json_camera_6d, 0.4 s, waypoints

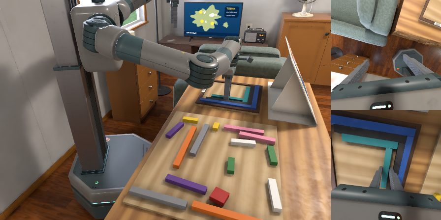R 307 -69 1200, 4 86 51, -37 48 -79, 26. L 54 -544 1504, 3 86 51, 7 51 -86, 128. Base. Camera 595, -3 -86 -51
{"right": {"position": [0.307, -0.069, 1.200], "rotation": [0.927, 0.161, -0.339, -0.373, 0.484, -0.792], "gripper": 0.026}, "left": {"position": [0.054, -0.544, 1.504], "rotation": [0.997, -0.063, 0.047, 0.073, 0.508, -0.858], "gripper": 0.128}, "base": [0.000, 0.000, 0.000]}

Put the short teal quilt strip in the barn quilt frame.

{"right": {"position": [0.308, -0.074, 1.199], "rotation": [0.927, 0.162, -0.338, -0.372, 0.281, -0.885], "gripper": 0.026}, "left": {"position": [0.055, -0.544, 1.504], "rotation": [0.997, -0.064, 0.047, 0.073, 0.509, -0.858], "gripper": 0.128}, "base": [0.000, 0.000, 0.000]}
